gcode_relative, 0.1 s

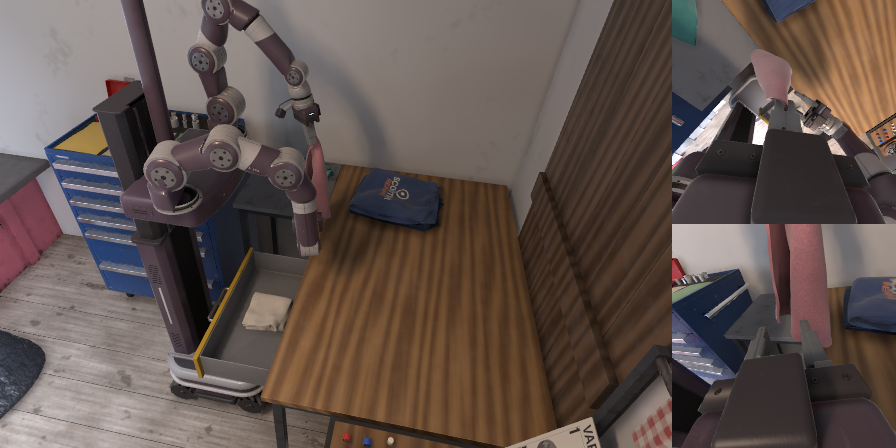R 351 95 974, -27 95 -12, 96 27 -1, 44. L 348 189 1180, 21 0 -98, 63 -77 13, 3. Base. Camera 641 -1040 1865, -12 76 -64, 98 19 3

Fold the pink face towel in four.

T1 G91 G1 X-2.7 Y3.0 Z-0.9 A0.0 B0.0 C0.0 S39.2
T2 G91 G1 X0.0 Y0.0 Z0.0 A0.0 B0.0 C0.0 S0.0
